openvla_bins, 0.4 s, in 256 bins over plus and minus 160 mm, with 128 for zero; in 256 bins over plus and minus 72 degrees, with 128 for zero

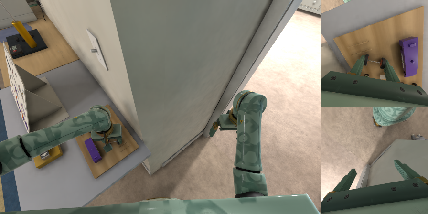R 279 113 623, 0 59 81, -100 4 -3, 110. L -217 160 668, 0 59 81, -99 11 -8, 51. Base. Camera 660, 0 -59 -81

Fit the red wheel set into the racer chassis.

128 128 128 128 128 128 255 121 105 98 128 127 127 93 128 128 128
